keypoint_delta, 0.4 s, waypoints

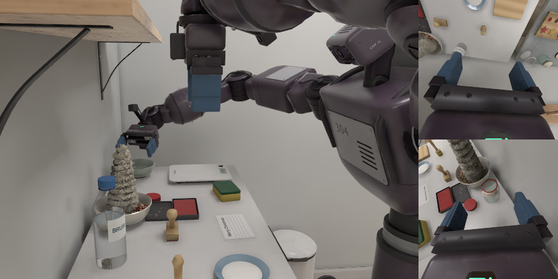R -236 308 1065, -21 41 -89, -97 1 23, 94. L -9 69 523, 0 100 0, 11 0 -99, 94. Camera 441, 0 25 97, 100 -1 0

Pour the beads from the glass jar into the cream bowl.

R501493505501499501500499500 L500500500
